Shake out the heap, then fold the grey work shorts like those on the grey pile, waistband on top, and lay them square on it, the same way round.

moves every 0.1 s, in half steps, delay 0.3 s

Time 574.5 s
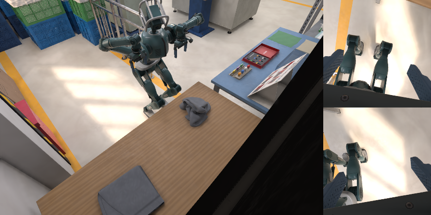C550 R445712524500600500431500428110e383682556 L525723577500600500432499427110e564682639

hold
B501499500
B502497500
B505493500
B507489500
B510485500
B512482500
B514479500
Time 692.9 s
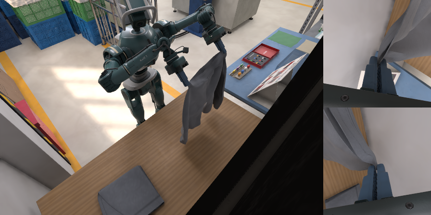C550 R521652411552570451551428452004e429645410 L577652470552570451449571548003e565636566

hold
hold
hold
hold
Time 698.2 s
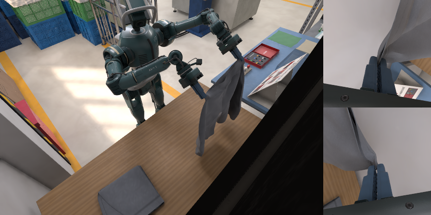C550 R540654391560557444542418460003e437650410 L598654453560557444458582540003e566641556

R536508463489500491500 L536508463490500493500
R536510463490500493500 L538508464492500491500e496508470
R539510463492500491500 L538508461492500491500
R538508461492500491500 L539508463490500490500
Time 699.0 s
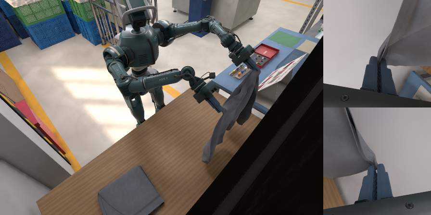C550 R557658375566543438531410470003e447655413 L615658436565543438469590530003e565647543

R516508485497500497500 L516508485
R510508490 L512508492
R509510489 L509508492
R510512490 L510512490
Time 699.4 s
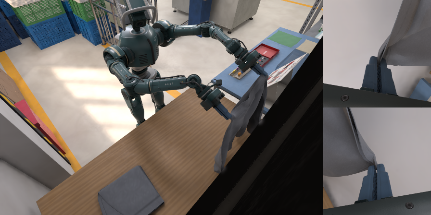C550 R564660368567537436526407474003e454658416 L622661429567537436473593525003e564651535

R509514492 L510512490
R499518501500500503500 L500518500501500501500
R488524511 L488524511
R483528517503500503500 L483528519503500503500
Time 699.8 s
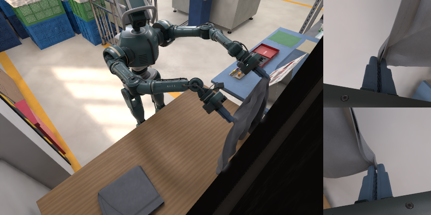C550 R566662366568536436526407475003e457659418 L624663427567536436474593525003e563653532

R483530517 L483530519503500503500e512500524
R483530517503500503500 L484532518503500503500
R481532518503500503500e476506487 L481532518504500504500
R474536525504500504500 L475536526506500506500
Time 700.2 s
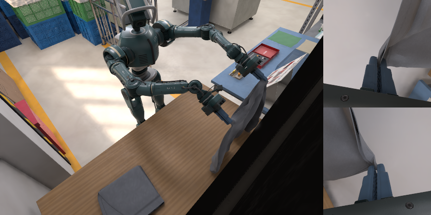C550 R565668367567538437528408474003e455662416 L623668429567538436472592526003e564655535

R465542533506500506500 L465544533506500506500
R461546537507500507500 L462548539506500506500
R462546539507500507500 L462548539507500507500
R462546539507502507500 L462546539507500507500
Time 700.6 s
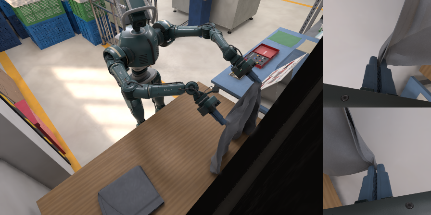C550 R561675371566541438530409472003e449664413 L619675433566542437469591529003e566656540

R461548537507502507500 L462546539507500507500
R461548537507500507500 L462548539507500507500e508506531
R461546537507500507500 L461548537507500507500e506506530
R462546539507500507500 L461546537507500507500e505506526
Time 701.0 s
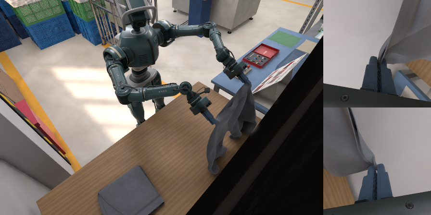C550 R552685379564548440534412467003e442667410 L611685441563548439465588533003e569658548

R464544534506500506500 L465544536507500507500
R477528522504500504500 L478528524
hold
R500500500
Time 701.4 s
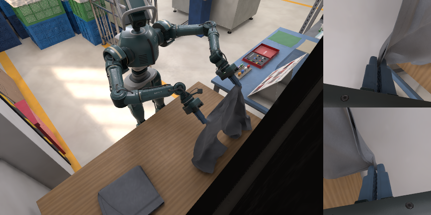C550 R544695387561554442539416463003e435670408 L602696448561554442461584537003e571660555

hold
hold
hold
L499498501
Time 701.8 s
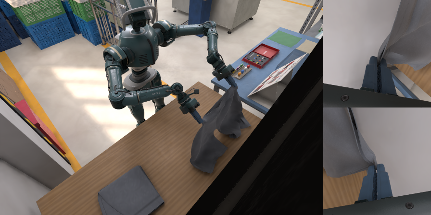C550 R541699390560556443540417461003e433672407 L599699451560556443459583538003e571661557

L497496503
hold
hold
hold
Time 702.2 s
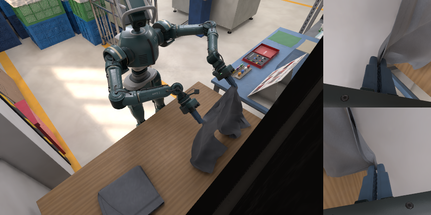C550 R541699390560556443540417461003e433672407 L599699451560556443459583539003e571661557

R484518515501500504500 L484518515503500503500
R468538530504500507500e483506497 L467538532506500506500
R459548539506500506500e473510495 L461548540507500507500
R461546540508500506500 L461548540507500507500
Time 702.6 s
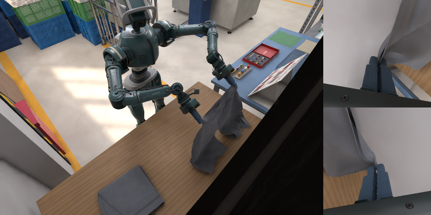C550 R541699390560556443540417461003e433672407 L599699452560556443459583539003e571661557

R459548539507500507500 L461548537507500507500
R462546539507500507500 L461546537507500507500
R461548537507500507500 L461548537508500506500
R462548539507500507500 L462548539508500506500
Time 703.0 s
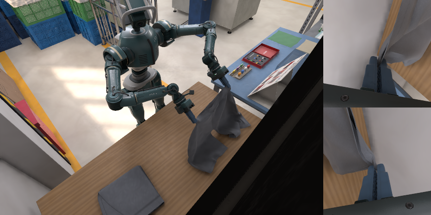C550 R533708397558561446544421458003e429674406 L591708459557561445456579542003e572664562

R461548537505500509500 L462548539507500507500
R462546539507500507500 L462546539507500507500e501510516
R461548537507500507500 L461548537507500507500e500512514
R462548536507500507500 L461550537507500507500e500514511
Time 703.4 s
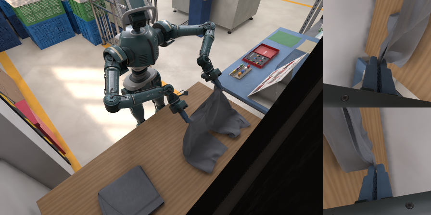C550 R525718405555566449548425454003e424678406 L583718467554567449452574546003e572667566

R462550536508500509500 L462550536507500507500
R464548537507500507500 L464548537507500507500
R464548537507500507500 L464548537507500507500
R461550537507500507500 L462550536508500509500
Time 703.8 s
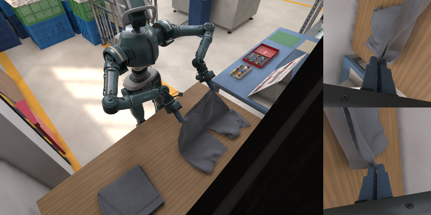C550 R517729413551572452552430451003e421681406 L575729475551572452448570550003e572670569

R462550536508502509500e494512503 L462548536508500509500
R462548536508500509500 L464548537507500507500
R464548537505500509500 L462548539507500507500
R461550537507500507500 L462550536508500509500
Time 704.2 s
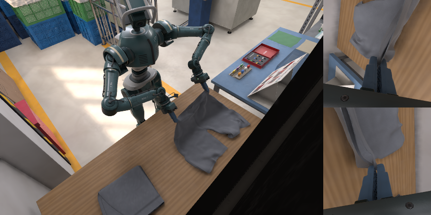C550 R509739421547577456555436447003e418686407 L567739482546577456444564553003e571675571

R464548537507500507500 L462548536508500509500
R462548536508500509500 L462548536507500507500e497518503
R462550539508500509500 L462548539507500507500e496520501
R461550537508500509500 L462548536508500509500e496522501
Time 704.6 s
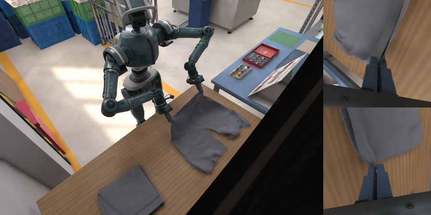C550 R501750428542581460559442444003e417690408 L559750490542582460441558556003e571679572

R462548536507500507500 L462548536508500509500e494526503
R462546536507500507500 L462548536507500507500e494524500
R462548539507500507500 L462550539507500507500
R464546537507500507500 L464546534507500507500
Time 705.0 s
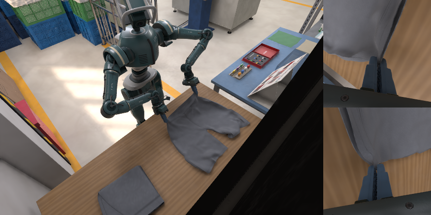C550 R493761436537586465562449441003e415695409 L551760498537586465438551559003e570684573

R470538529506500506500 L471538528506500506500
R478530521 L478528521504500504500
R483524517503500503500 L481524518
R483522517 L483522517501500501500
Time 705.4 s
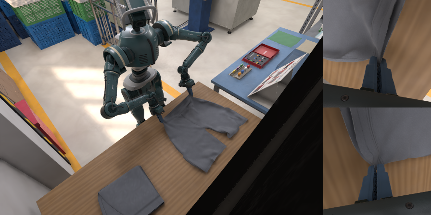C550 R485771443533589469565455438003e413700412 L543771505533589469435545562003e569689573

R481522515 L484522518503500503500
R481522515501500501500 L483522517
R480518519503500503500 L480516519
R477510522 L477510522501500501500
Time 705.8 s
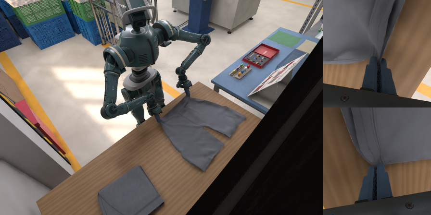C550 R481776447531591471565458437003e412703413 L538776509531591471434542563004e567693573

R475508523 L475508523
R475506523501498501500 L477508525501500501500e497506503
R477508525 L477508525503500503500
R477506522501500501500e500506503 L478506521
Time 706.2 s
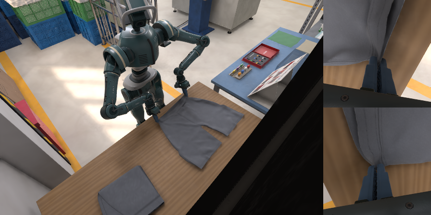C550 R477780451530591472566459437003e411706415 L534780513530591472434541563004e566696574

R486504514 L486504514
L494500506
hold
hold
